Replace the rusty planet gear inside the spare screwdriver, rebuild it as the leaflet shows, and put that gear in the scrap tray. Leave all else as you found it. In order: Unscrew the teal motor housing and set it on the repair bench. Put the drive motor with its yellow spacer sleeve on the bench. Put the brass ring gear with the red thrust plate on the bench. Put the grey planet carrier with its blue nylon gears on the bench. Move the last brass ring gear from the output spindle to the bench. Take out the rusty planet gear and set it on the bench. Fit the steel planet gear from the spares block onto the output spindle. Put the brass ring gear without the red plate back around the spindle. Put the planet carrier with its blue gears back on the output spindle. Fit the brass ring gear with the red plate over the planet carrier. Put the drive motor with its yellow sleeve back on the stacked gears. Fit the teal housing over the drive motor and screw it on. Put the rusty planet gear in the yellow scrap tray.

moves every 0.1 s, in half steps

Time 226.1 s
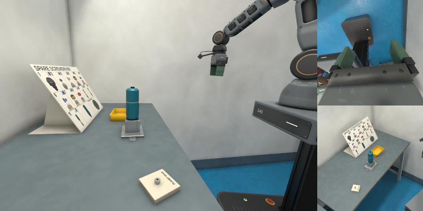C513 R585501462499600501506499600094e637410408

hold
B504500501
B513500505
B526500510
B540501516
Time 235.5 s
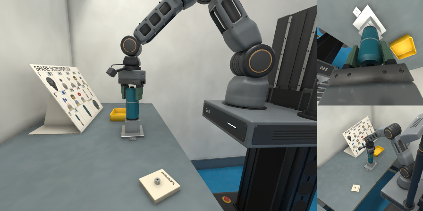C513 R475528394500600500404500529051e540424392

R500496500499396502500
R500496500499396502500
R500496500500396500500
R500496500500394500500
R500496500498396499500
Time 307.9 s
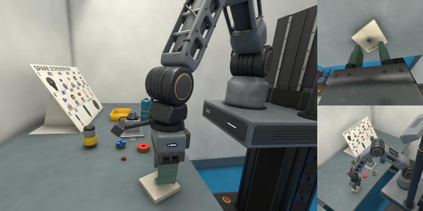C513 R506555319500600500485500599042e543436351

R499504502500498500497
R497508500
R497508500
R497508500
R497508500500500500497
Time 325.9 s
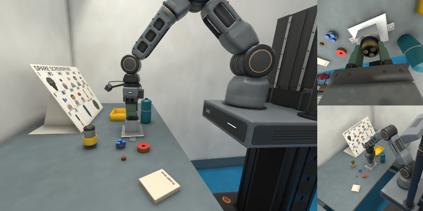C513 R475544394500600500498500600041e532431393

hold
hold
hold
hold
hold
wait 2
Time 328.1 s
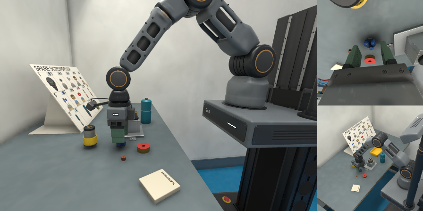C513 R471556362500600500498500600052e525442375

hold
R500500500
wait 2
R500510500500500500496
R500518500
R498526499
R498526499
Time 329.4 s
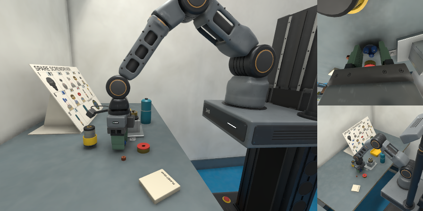C513 R471562362500600500499500600044e522446375

hold
R500500500500500500496
hold
R500500500500500500496
hold
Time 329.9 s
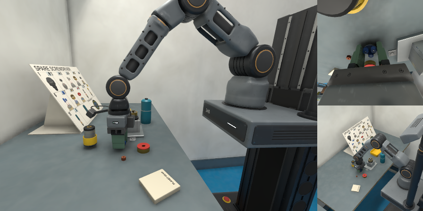C513 R471562362500600500499500600033e522446375

R499500502500500500496
hold
R502500501500500500496
hold
R500500500500500500505
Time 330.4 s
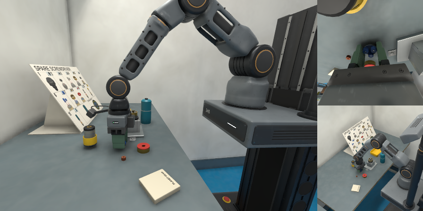C513 R471562362500600500499500600033e522446375

hold
hold
R500492500
R502480501
R501456508
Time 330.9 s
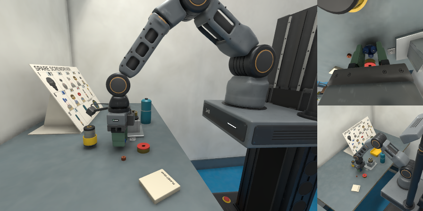C513 R471560362500600500499500600032e523445375

R503434518
R507422539
R510420560
R511428579
R512442587
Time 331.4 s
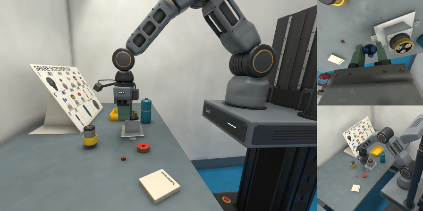C513 R473540376500600500498500600032e532432383

R513458591
R513472588
R511492569
R507508545
R502514523
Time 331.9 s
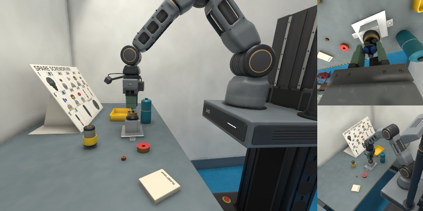C513 R475536394500600500498500600032e536427392

R501510508
R499506502
R500502500
hold
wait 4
R500502500
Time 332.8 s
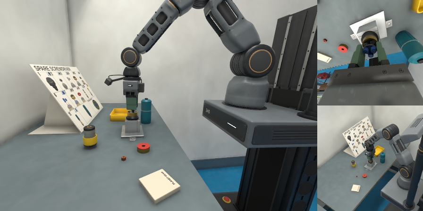C513 R475537394500600500498500600032e535428392

R500506500
R500508500
R500506500
R500504500
R500504500
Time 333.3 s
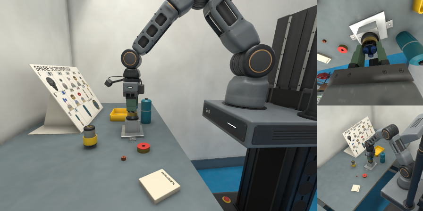C513 R475539394500600500499500600032e535429392

R500506500
R500508500
R500510500
R500508500
R500506500
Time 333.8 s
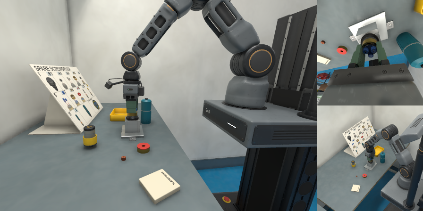C513 R475541394500600500499500600032e534430392

R500504500
R500500500
hold
hold
hold
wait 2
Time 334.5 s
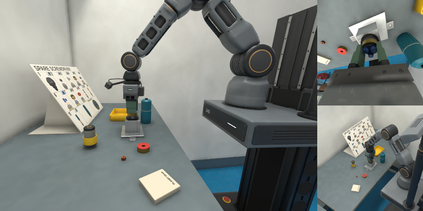C513 R475541394500600500499500600032e534430392

R500500500500500500514
hold
hold
hold
hold
hold
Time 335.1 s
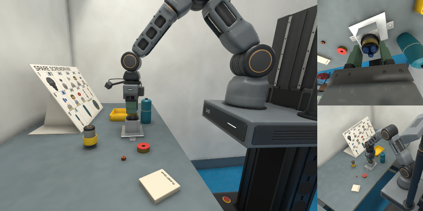C513 R475541394500600500498500600046e534430392

R500480500
R501462498500500500514
R507456482
R515468463
R525488438
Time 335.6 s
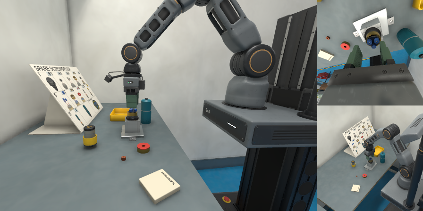C513 R477534390500600500499500600052e538426391

R535506420
R538524412
R537536414
R533548418
R531558424
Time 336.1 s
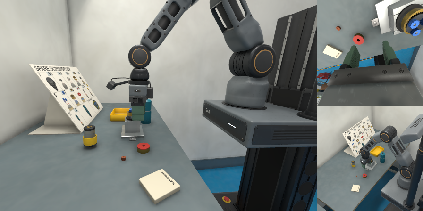C513 R486540369500600500499500600060e539426380

R527564439
R522568454
R512554473
R504540488
R501524496
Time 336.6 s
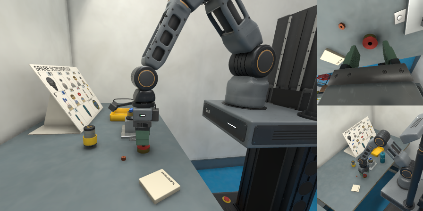C513 R491555358500600500499500600060e533433373

R500512500
R500504500
hold
R500500500
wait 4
R500510500
